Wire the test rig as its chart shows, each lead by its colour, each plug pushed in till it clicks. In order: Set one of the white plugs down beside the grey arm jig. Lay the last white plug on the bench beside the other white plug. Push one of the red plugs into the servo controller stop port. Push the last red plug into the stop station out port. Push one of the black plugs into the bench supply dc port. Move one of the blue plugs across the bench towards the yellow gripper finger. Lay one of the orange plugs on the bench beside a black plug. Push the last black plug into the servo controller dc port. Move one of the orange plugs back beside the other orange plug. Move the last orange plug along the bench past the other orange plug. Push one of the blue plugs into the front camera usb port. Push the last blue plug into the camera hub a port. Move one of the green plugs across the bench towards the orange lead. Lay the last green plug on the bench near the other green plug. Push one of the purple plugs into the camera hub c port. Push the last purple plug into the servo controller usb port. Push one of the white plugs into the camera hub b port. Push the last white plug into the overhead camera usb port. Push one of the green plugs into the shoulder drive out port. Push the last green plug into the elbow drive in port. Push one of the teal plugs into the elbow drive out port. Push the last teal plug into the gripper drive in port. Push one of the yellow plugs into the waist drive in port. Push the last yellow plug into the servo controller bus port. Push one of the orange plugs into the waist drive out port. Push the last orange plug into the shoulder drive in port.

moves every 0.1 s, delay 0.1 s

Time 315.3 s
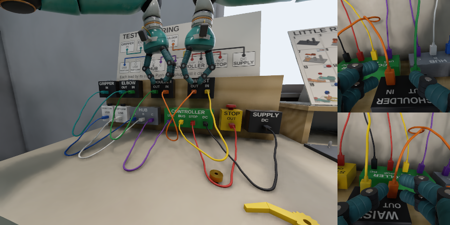C509 R517486347494599511401493509016t500483645i512516646m488516646e579450300 L486487355511599506410507543039t500529646i512472647m488472647e427453305 E500509

R499484460495508498500t500499500i500501500 L479485465
R499494456495509498500e505495497 L477485460e461487486
R500499455495508497500e509493494 L477487459e464484484
R500501463496507498500e508488492 L482492466
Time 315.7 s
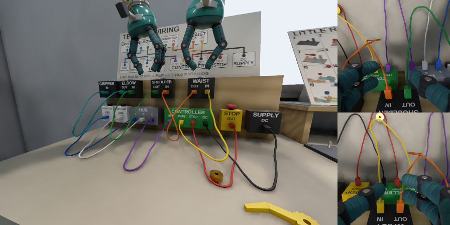C509 R516480329498600505402497521021t500480645i512519647m488518646e582444297 L477480339511599507410507543040t500529646i512472647m488472647e412450301 E500509

R500500474497505499500e506486492 L487497476
R500501487e503491495 L493500488
R500500497499501500500
hold
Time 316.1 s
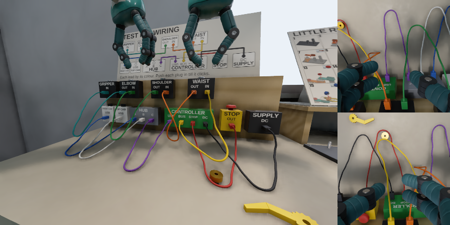C509 R516480319500600502404499527021t500480645i512519647m488518646e584439294 L473479331511599507410507543040t500529646i512472647m488472647e403448297 E500509

hold
R500500500
hold
hold
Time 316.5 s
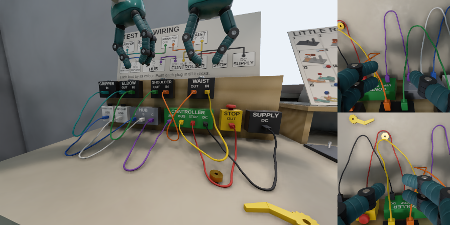C509 R516480319500600502404499527021t500480645i512519647m488518646e584439294 L473479331511599506410507543040t500529646i512472647m488472647e403448297 E500509

hold
hold
hold
hold
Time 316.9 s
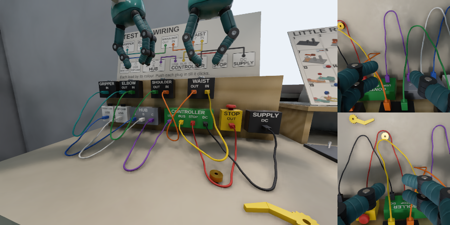C509 R516480319500600502404499527021t500480645i512519647m488518646e584439294 L473479331511599506410507543040t500529646i512472647m488472647e403448297 E500509

done
